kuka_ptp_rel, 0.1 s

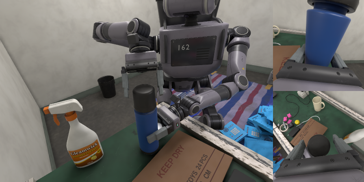R joints 123 43 -109 96 -95 63 47, 580 -216 257, 64 8 -77, 14 -99 2, 94. L joints 54 -12 -63 54 -139 10 1, 579 -227 97, 56 -82 -11, -83 -56 0, 77. Torso joints 98. Camera 946 -156 477, -85 -19 -49, -15 98 -12

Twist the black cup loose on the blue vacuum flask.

R: PTP_REL {A1 0.21, A2 -3.46, A3 -0.89, A4 -1.39, A5 -1.50, A6 4.33, A7 8.68}
L: PTP_REL {A1 -0.02, A2 0.01, A3 -0.30, A4 -0.29, A5 0.22, A6 -0.40, A7 -0.05}
L: GRIP(67.9)
SET_torso({t1 2.1})
